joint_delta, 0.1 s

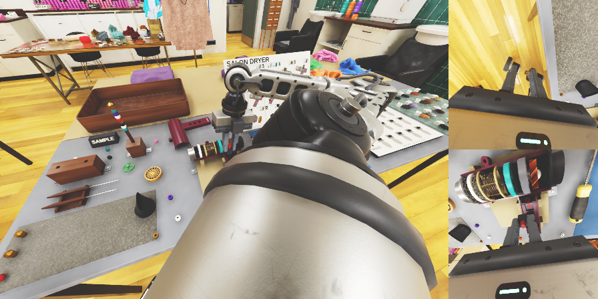R joints 112 119 -111 136 -89 93 64, 212 -384 104, 0 17 -99, -70 -70 -13, 18. L joints 110 44 -114 121 -83 74 88, 367 154 122, 0 0 -100, 25 -97 0, 27. Torso joints 385. Base. Head -64 47. Camera 75 -72 456, 30 -61 -73, -90 -44 0

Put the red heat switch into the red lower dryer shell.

R482519458485460462475482 L500500500500500500501500 B500500500
